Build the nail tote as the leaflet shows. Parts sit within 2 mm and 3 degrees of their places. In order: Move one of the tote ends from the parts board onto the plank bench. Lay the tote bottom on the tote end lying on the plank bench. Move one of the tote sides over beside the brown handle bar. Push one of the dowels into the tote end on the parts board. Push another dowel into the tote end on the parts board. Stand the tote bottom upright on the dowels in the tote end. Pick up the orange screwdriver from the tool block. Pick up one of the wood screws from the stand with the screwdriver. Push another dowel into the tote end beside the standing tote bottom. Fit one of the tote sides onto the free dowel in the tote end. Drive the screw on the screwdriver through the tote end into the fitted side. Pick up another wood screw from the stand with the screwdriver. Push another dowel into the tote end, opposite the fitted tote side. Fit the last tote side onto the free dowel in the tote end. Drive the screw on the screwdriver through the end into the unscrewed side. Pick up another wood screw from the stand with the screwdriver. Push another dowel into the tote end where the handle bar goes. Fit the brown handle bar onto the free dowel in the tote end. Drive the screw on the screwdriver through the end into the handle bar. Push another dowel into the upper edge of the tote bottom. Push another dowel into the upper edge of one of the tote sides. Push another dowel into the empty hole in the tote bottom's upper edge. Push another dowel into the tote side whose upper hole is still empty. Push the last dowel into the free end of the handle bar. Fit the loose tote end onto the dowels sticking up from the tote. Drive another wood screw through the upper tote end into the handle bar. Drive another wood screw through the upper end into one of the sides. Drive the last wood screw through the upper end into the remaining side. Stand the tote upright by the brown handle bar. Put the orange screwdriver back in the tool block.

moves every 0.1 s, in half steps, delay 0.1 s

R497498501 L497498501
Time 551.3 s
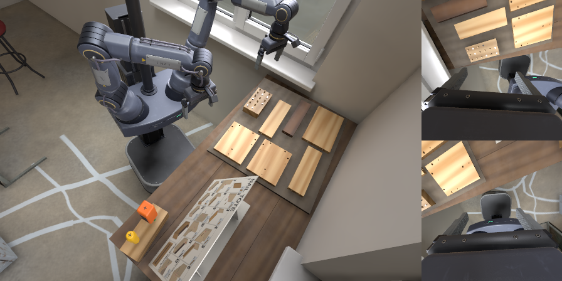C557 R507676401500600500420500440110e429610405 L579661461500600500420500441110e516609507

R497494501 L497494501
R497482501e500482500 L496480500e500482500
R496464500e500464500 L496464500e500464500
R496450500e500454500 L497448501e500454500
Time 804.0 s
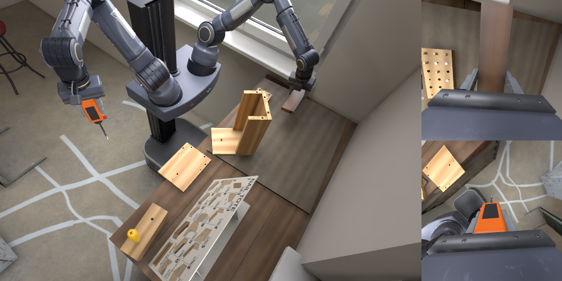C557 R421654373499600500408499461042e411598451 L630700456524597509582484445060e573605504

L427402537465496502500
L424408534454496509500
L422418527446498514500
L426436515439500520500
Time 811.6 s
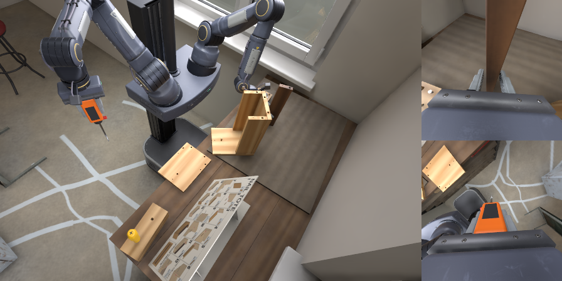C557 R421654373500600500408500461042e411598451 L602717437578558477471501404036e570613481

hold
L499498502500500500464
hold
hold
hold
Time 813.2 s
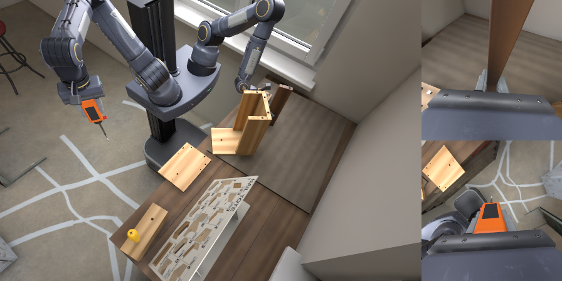C557 R420654373500600500408500461042e411598451 L602717437578558476471500404018e570613481

L499448504498498499500
L497428509496496499500
L490408520490488498500
L480394531485482499500
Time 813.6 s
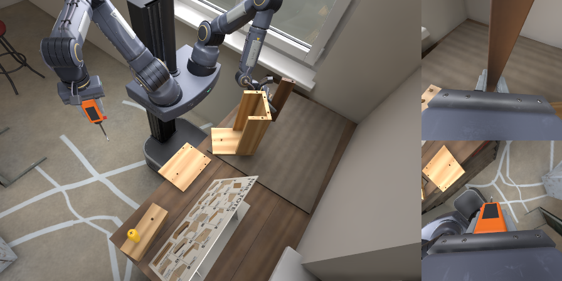C557 R421654373500600500408500461042e411598451 L602709438579557477472499404018e567606487

L467388537483476500500
L453392540484472503500
L431408536487472506500
L409432528493472508500
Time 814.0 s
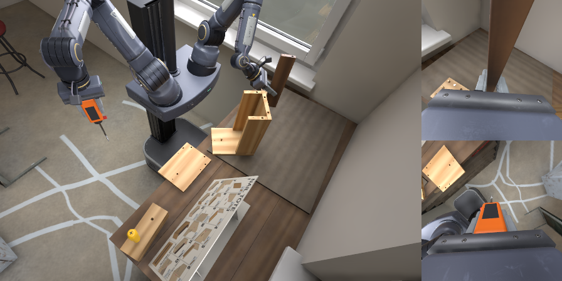C557 R420654373499600500408499461042e411598451 L594684446581556485490487401018e556594503

L393466514501476509500
L380494500508480512500
L378518489512484513500
L380534479515488512500
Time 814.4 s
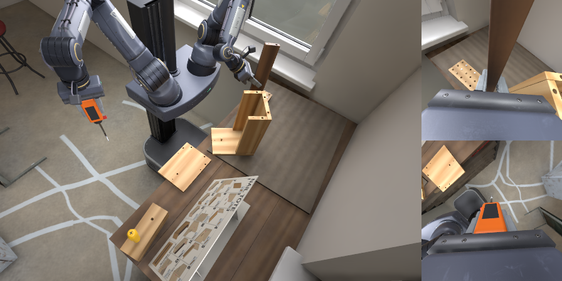C557 R420654373500600500408499461042e411598451 L575678448579561496505487401018e547590504

L383544470514490507500
L391546460514490503500
L399544445513490500500
L411538431510490495500
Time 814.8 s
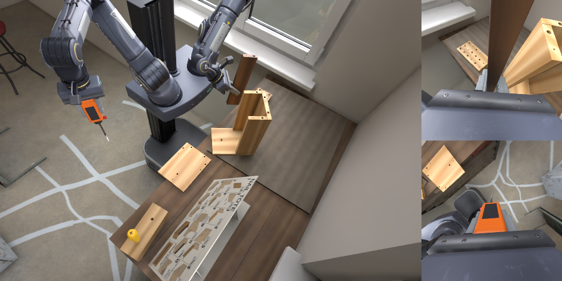C557 R420654373500600500408499461042e411598451 L548687440575565510514498401018e540594483

L436526412504494489500
L460520396497500484500
L482526389497508486500e457566426
L491538392496516492500e471566436
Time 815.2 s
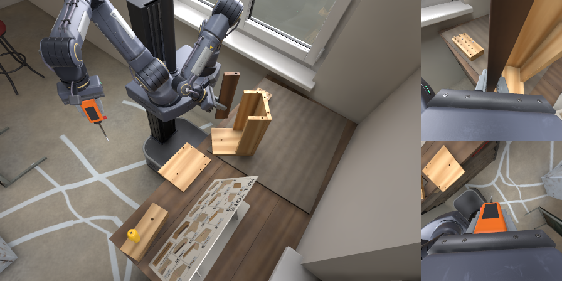C557 R420654373500600500408500461042e411598451 L536692424579559515518500402018e527606461

L496550413499518497500
L495554438501516503500
L498544470501510503500
L501528492
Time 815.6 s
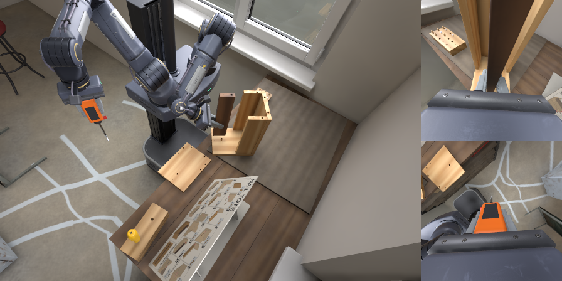C557 R420654373500600500408500461042e411598451 L534703404582558506507501400018e522619450

L502512501498502499500
L501504503
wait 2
L501502503
L501506503
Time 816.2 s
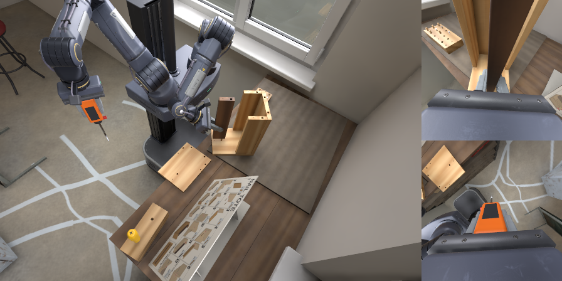C557 R420654373500600500408500461042e411598451 L534706404582557505506500400018e522621449

L501508503
L499508502
L499506502
L499504502
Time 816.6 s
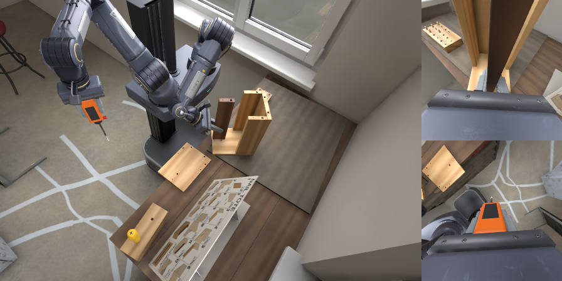C557 R420654373500600500408500461042e411598451 L534708404582557505506500400018e522622448

L501502503
hold
hold
hold
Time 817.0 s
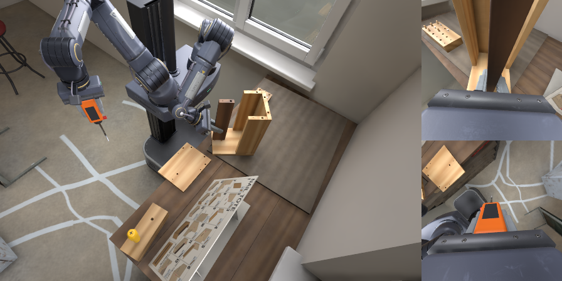C557 R420654373500600500408500461042e411598451 L534709404582557505506500400018e521623448

L499504502
L499512502
L499518502
L499524502
L499530502
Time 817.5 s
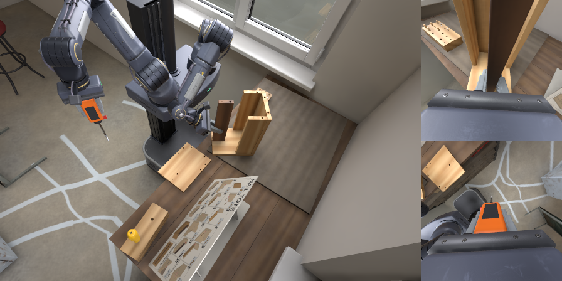C557 R420654373500600500408500461042e411598451 L534710404582557505507500400018e521624447

L499534502
L501538503
L501540503
L501536503
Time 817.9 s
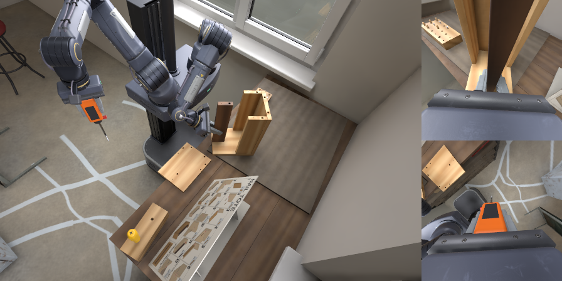C557 R420654374500600500408500461042e411598451 L534713404582556506507500400018e520626446

hold
L501522503e510510495
L501512503
L501502503
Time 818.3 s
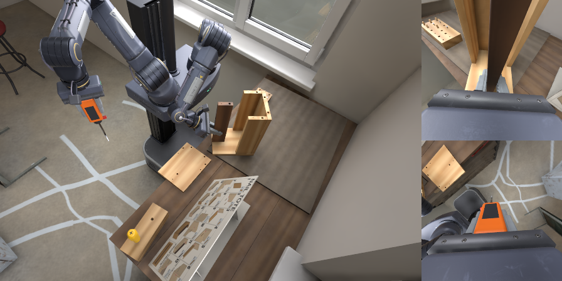C557 R420654374500600500408500461042e411598451 L534714404583556506507500400018e520627445

L499494502
L499494502
hold
hold
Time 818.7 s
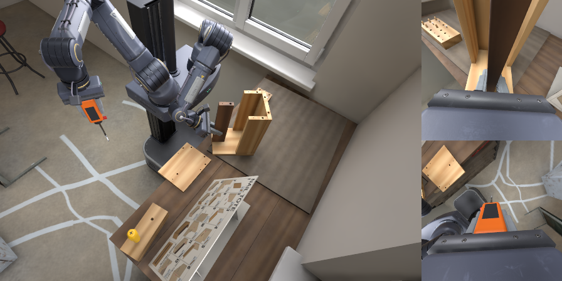C557 R420654373500600500408500461042e411598451 L535714404582557505507500400018e521626446

hold
L496488499500500506500
L493478495499498515500
L490464488497494525500
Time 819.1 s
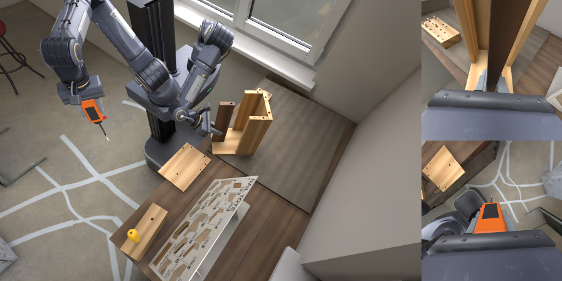C557 R420654373500600500408500461042e411598451 L534713403580559505507500400018e522625446

L489454483496490533500
L486448480494490538500
L484448479494490540500
L488450481493490542500
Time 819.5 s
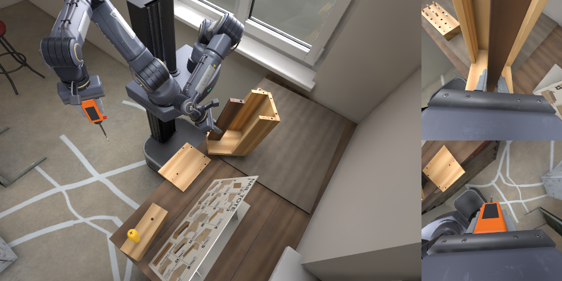C557 R421654373500600500408500461042e411598451 L532704400563577508513500401018e530619451

L492454482493488542500
L494460487491488541500e559492526
L495464490491488541500
L500470494491490541500
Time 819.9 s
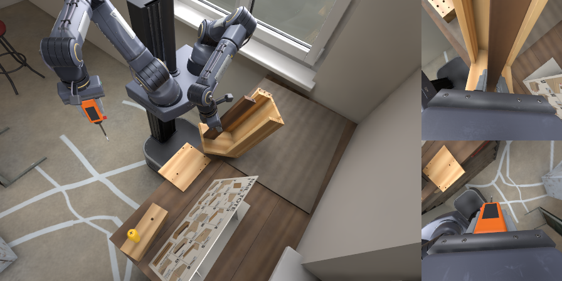C557 R421654373500600500408500461042e411598451 L530695396537593508522500402018e541615457

L501474496489490541500
L504480501489490541500
L509484505489490541500
L523490513489492541500
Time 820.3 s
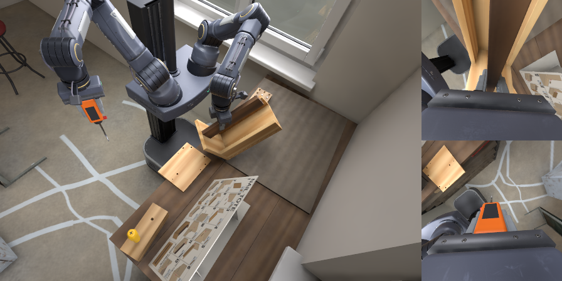C557 R421654373500600500408500461042e411598451 L531690395507600502530500405018e554615464

L538496518488494538500
L556502523488496538500
L563506526489498536500e584536561
L565512526487500534500
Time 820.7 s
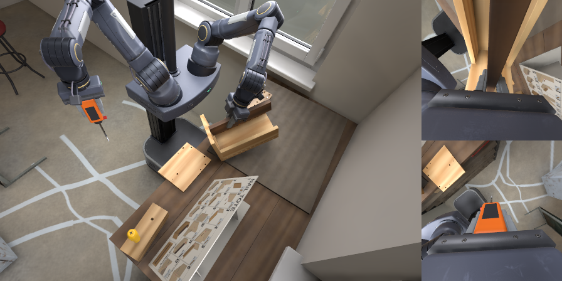C557 R421654373500600500408500461042e411598451 L538690397479597493533500406018e570617476

L563516526487500534500
L556518523489500530500
L545516517492500523500
L529512513495500513500
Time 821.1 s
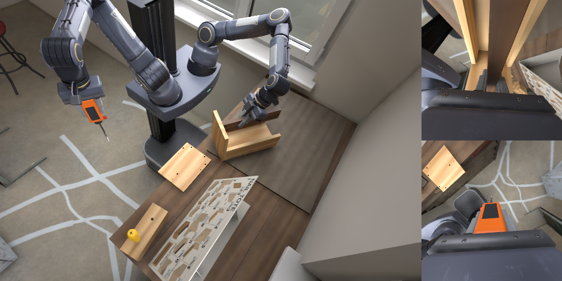C557 R421654373500600500408500461042e411598451 L552695402451586483533500405018e586629488

L520506510497500508500
hold
L505502504
hold
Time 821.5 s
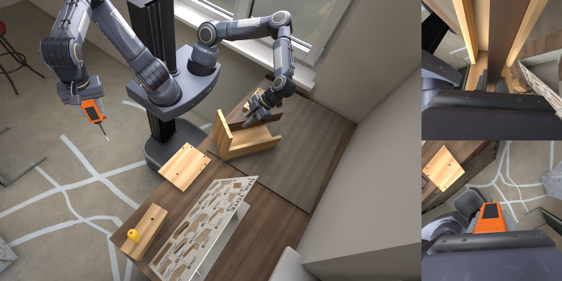C557 R420654373500600500408500461042e411598451 L555696403447583482532500405018e590633491

hold
R507506505505504491500
R517516506511510483500
R529528509521516472500e501496468
R541536511529522462500e504494455
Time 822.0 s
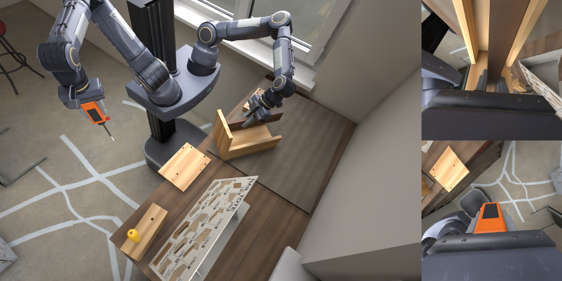C557 R423657374508600505407509465042e411597450 L555696403447583482532500405018e590633491

R549538512534528459500e510490444
R553538511538530461500
R559534513540532461500
R563530515541532464500
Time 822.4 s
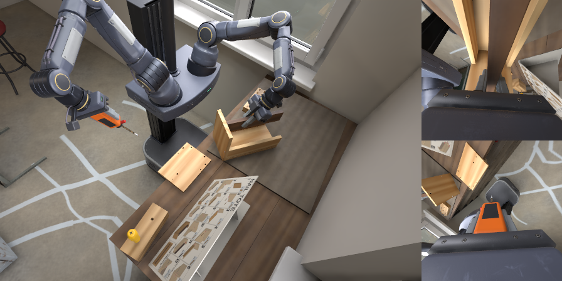C557 R433666376539589525410542491042e413595439 L555696403447583482532500405018e590633491

R564528517543532469500e522494436
R568528517546532472500e507506436
R567526514548532475500e477524447
R567526514550532476500
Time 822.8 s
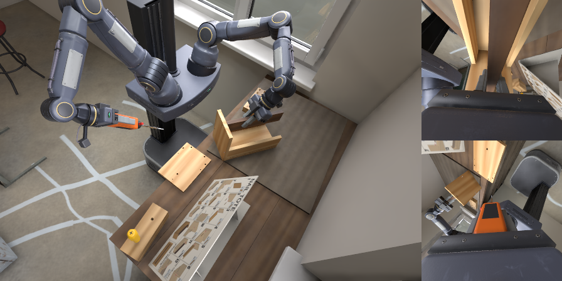C557 R447672378564567539423558527042e417594425 L555696403446582482532500405018e590633491

R564526511551530478500
R564528507553528479500
R559528501553526483500
R558528500555526484500
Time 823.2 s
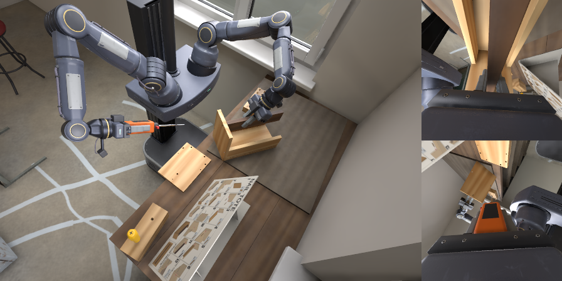C557 R460678379581540544441551562042e406604416 L555696403447583482532500405018e590633491

R556528497554524486500
R553530494555522489500
R554532492557522489500
R551530493554520492500e481566454
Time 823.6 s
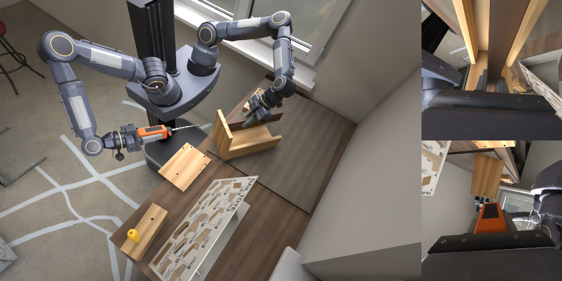C557 R472685378591514540458525587042e396619406 L555696403447582482532500405018e590633491

R549524499543514494500e490548462
R551516506531510497500
R549506512
R547500517
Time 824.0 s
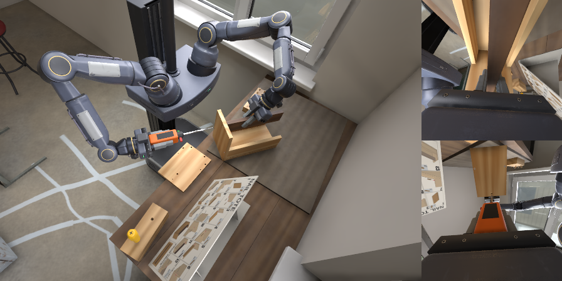C557 R483690378594500533467500594042e393631398 L555696403446583482532500405018e590633491

R537498516500500500500
R524498511
R511498506
R504496506
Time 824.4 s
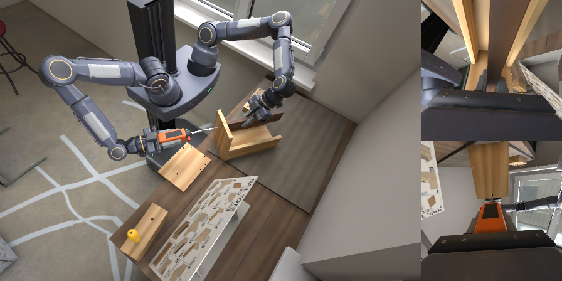C557 R490690380594500533467500594042e394633395 L555696403446582482532500405018e590633491

R500496504
hold
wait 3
R500496504
hold
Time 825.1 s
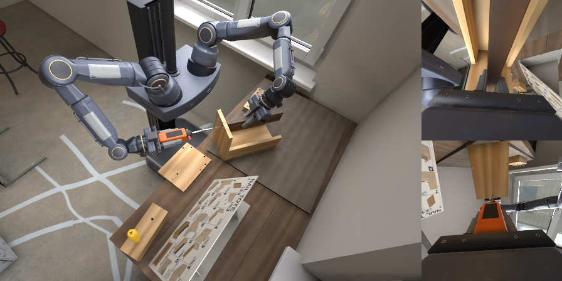C557 R490690380594500533467500594042e394633395 L555696403446582482532500405018e590633491

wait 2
R500496504
R502494507
R505494508
R508496507
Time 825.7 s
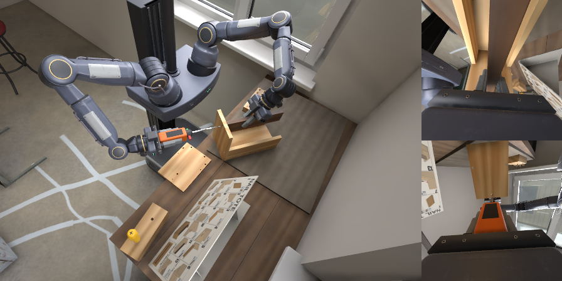C557 R490690381594500533467500594042e394632395 L555696403446582482532500405018e590633491

R511496506
R511498506
R510498508
R510498508
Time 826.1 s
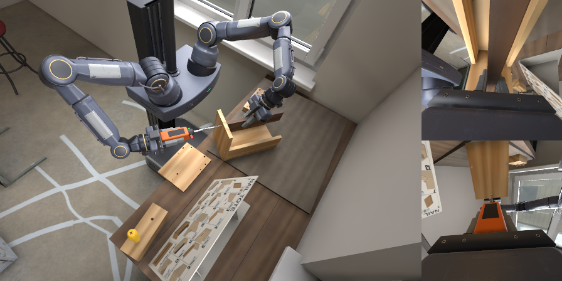C557 R492690381594500533467500594042e394632395 L555696403446582482532500405018e590633491

R511498506
R511498506
R511498506
R511498506
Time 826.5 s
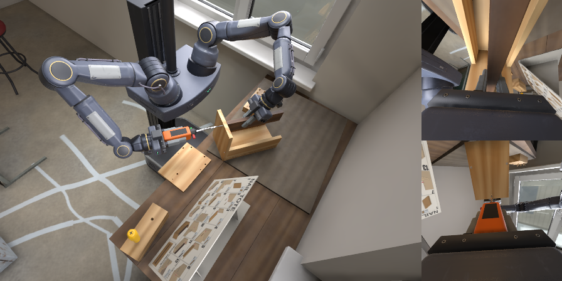C557 R494690382594500533467500594042e394633394 L555696403446582482532500405018e590633491

R511498506
R508498507
R506498507
hold
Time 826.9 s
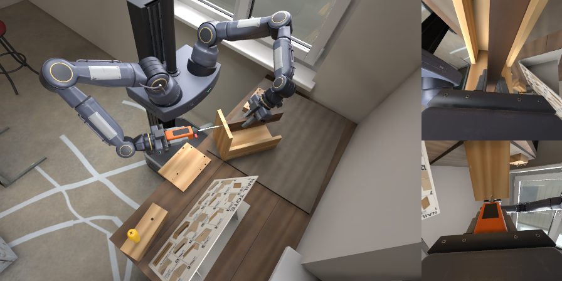C557 R496690383594500533467500594042e395634393 L555696403446582482532500405018e590633491

hold
hold
R507496505
R512496507
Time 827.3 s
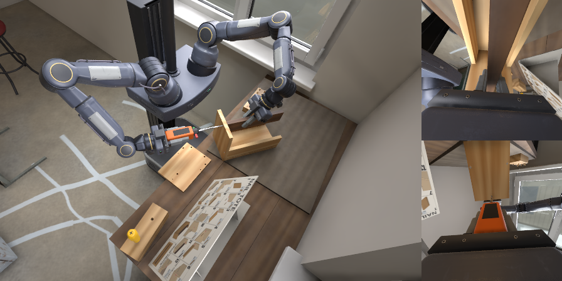C557 R497690383594500533467500594042e395634393 L555696403446582482532500405018e590633491

R517496511
R519498511
R519496511
R519496511 L489502502500500500500
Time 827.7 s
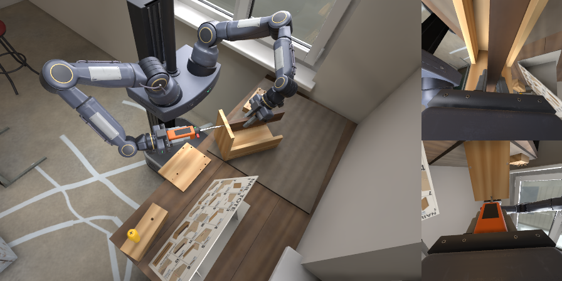C557 R498690383595500533467500595042e395635392 L557696403447583482533500406018e590633491

R521494512
R523494513
R522494515
R522494515
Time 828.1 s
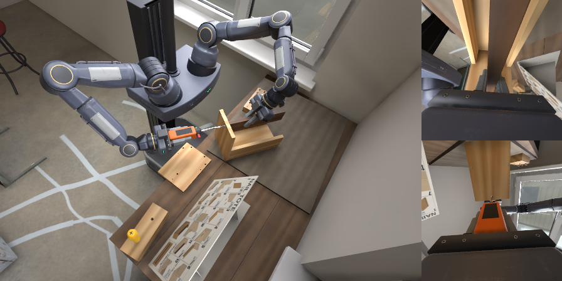C557 R499690383595500532468500595042e395635392 L557696404447583481533500406018e590633492

R522494515
R524494515
R524494515
R524494515
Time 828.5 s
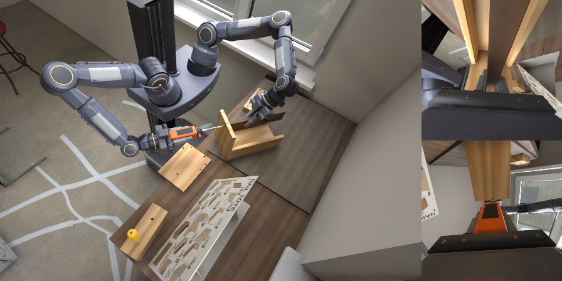C557 R500690384595500532468500595042e395636392 L558696404447583481534500406018e590633492

R524496515
R524496515
R524494515
R524494515
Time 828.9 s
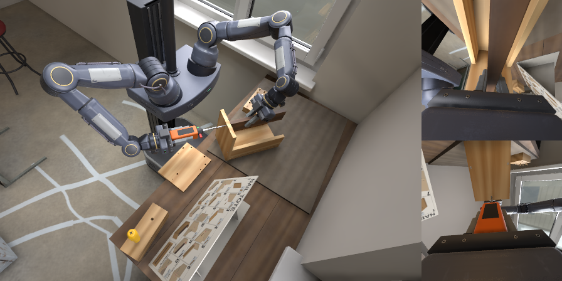C557 R501690384595500532468501595042e395636391 L558696404447583481534500406018e590633492

R526494516
hold
hold
R523494517
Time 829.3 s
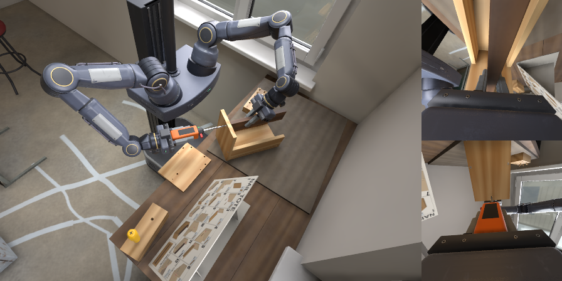C557 R502690384595500532468501595042e395637391 L558696404447583481534500406018e590633492

R523494517
R524494515
R526494516
hold
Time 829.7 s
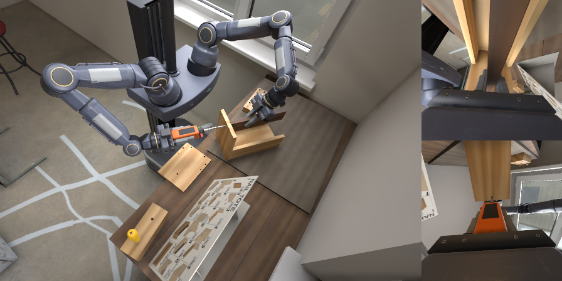C557 R502690384595500532468501595042e395637391 L558696404447583481534500406018e590633492

hold
R524494515
R524494515
R526494516
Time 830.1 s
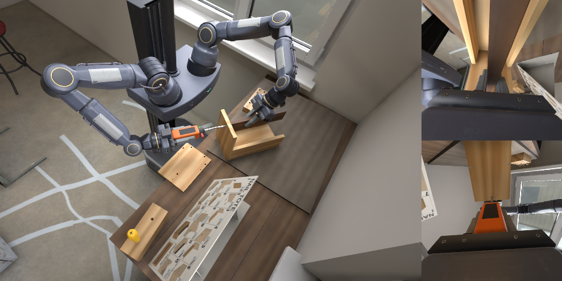C557 R502690384595500532468501595042e395637390 L558696404447583482534501406018e590633492

hold
hold
R523494517
R525494518
